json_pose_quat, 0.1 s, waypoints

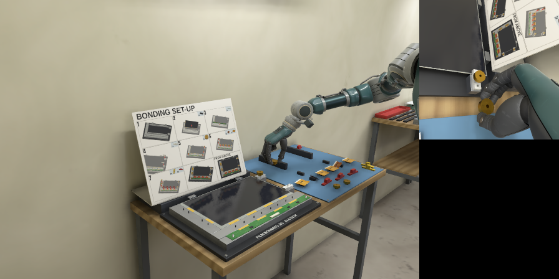R 373 -445 86, -1 0 -100, 99 16 -1, 18, tips 15 30 124, 24 64 126, 7 63 125, -10 43 56, -22 41 51. Base. Camera 693 796 565, -5 -95 -30, -100 5 1
{"arm": {"position": [0.373, -0.445, 0.086], "rotation": [0.002, -0.650, -0.760, 0.003], "gripper": 0.018, "thumb": [0.015, 0.030, 0.124], "index": [0.024, 0.064, 0.126], "middle": [0.007, 0.063, 0.125], "ring": [-0.010, 0.043, 0.056], "little": [-0.022, 0.041, 0.051]}, "base": [0.000, 0.000, 0.000]}

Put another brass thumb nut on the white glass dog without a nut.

{"arm": {"position": [0.365, -0.394, 0.086], "rotation": [0.000, -0.648, -0.762, 0.000], "gripper": 0.004, "thumb": [0.016, 0.042, 0.121], "index": [0.023, 0.057, 0.124], "middle": [0.006, 0.058, 0.123], "ring": [-0.010, 0.044, 0.055], "little": [-0.021, 0.041, 0.052]}, "base": [0.000, 0.000, -0.001]}
